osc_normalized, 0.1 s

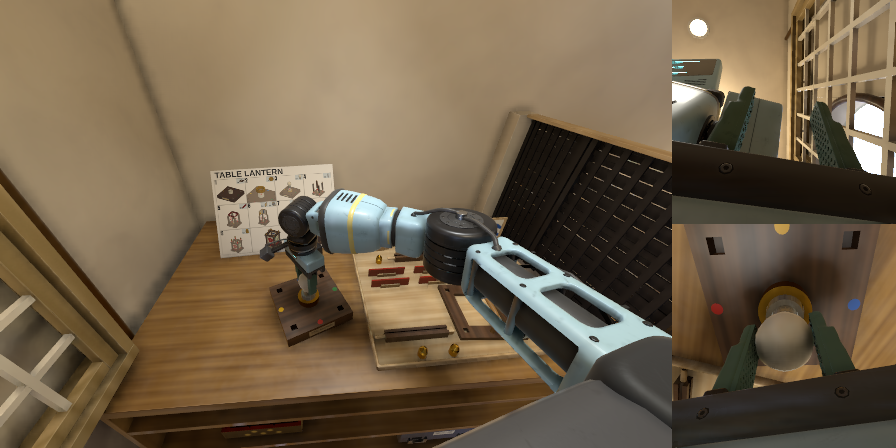R 560 -88 951, -1 0 -100, 94 34 -1, 45. L 120 265 1047, 48 5 87, 4 100 -8, 52. Base. Camera 107 -26 1453, 78 -25 -57, -30 -95 0

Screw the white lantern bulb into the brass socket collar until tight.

[-0.003, 0.000, 0.001, -0.002, -0.007, -0.238, 0.36, 0.000, 0.000, 0.000, 0.000, 0.000, 0.000, 0.06, 0.000, 0.000, 0.000]
